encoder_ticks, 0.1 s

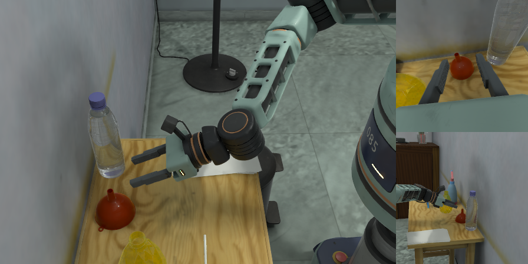R joints 66 111 61 116 -14 -58 94, 633 -41 111, 92 -2 -39, -2 -100 0, 50. Torso joints 168. Camera 551 514 748, -6 -72 -69, -100 9 0
2803,3307,2739,3371,1886,1390,3113,50,168

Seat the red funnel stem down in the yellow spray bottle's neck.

2730,3284,2727,3323,1903,1366,3169,50,168
